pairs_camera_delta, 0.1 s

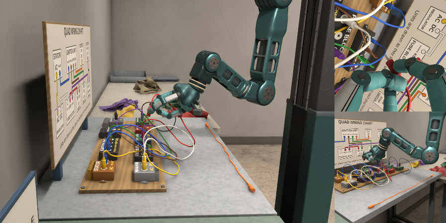R -46 2 1051, -89 44 -9, -41 -88 -23, 11, tips 0 15 130, 12 7 151, -11 6 152. Base. Camera 1310, 3 -97 -24

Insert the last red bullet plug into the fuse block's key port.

position x=-13 y=+18 z=+12 rotation rx=+13.0 ry=+1.5 rz=-2.0 grip=-11 thumb thumb_x=+0 thumb_y=+0 thumb_z=+1 index index_x=-17 index_y=-10 index_z=-11 middle middle_x=+17 middle_y=-9 middle_z=-11 | base forward=+0 left=+0 turn_left=+0.0
